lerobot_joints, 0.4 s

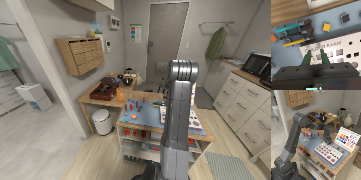R joints -25 42 74 0 64 11, 587 177 77, -1 0 -100, 25 -97 0, 32. Torso joints 335. Base. Camera -95 54 639, 69 50 -52, 58 -81 0
{"j1.pos": -25.2, "j2.pos": 42.2, "j3.pos": 74.2, "j4.pos": 0.2, "j5.pos": 63.8, "j6.pos": 10.5, "grip.pos": 29, "t1.pos": 334.6, "forward.pos": 0.0, "left.pos": 0.0, "turn_left.pos": 0.0}

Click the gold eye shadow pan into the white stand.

{"j1.pos": -20.7, "j2.pos": 49.7, "j3.pos": 62.1, "j4.pos": 0.0, "j5.pos": 68.0, "j6.pos": 21.4, "grip.pos": 38, "t1.pos": 334.6, "forward.pos": 0.1, "left.pos": 0.1, "turn_left.pos": 0.0}
